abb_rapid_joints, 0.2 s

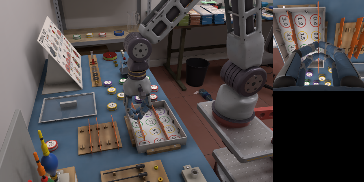R joints -2 13 122 3 45 0, 752 25 82, 2 4 -100, 100 -1 2, 0, tips 18 -5 145, 18 6 146, -18 6 146, -18 -5 145. Torso joints 262. Camera 903 634 583, -20 -82 -54, -97 24 0
MoveAbsJ [-2.0,12.7,121.6,3.3,44.7,0.0], vmax, fine, tool0;
g_MoveTo 0.0;
Set_thumb [18.5,-4.7,145.4];
Set_index [18.4,6.2,145.7];
Set_middle [-18.4,5.5,145.6];
Set_ring [-18.4,-5.5,145.0];
Set_torso [261.6];

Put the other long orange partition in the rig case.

MoveAbsJ [-2.1,9.3,126.6,3.6,43.5,-0.2], vmax, fine, tool0;
Set_thumb [18.5,25.2,124.5];
Set_index [18.4,-35.4,111.3];
Set_middle [-18.4,-35.8,111.4];
Set_ring [-18.4,34.1,113.4];
